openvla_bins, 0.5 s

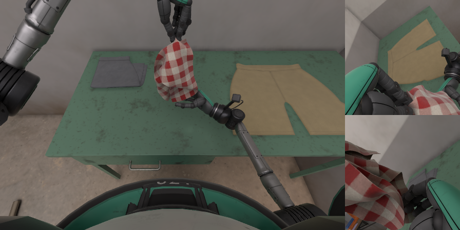R 19 -63 571, -99 8 -9, -12 -83 54, 40, tips 15 19 124, 21 74 126, 4 75 125, -12 75 122, -27 77 109. L 11 -209 398, 8 53 84, -98 21 -4, 0, tips 14 -37 126, 21 -50 126, 4 -51 126, -12 -47 122, -27 -49 109. Base. Head 0 56. Camera 1425, 0 -54 -84

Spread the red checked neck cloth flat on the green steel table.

128 127 122 128 128 128 108 128 128 128 128 128 128 128 128 128 128 128 128 128 128 128 128 128 128 128 128 128 0 128 128 128 128 128 128 128 128 128 128 128 128 128 128 128 128 128 128 128 128
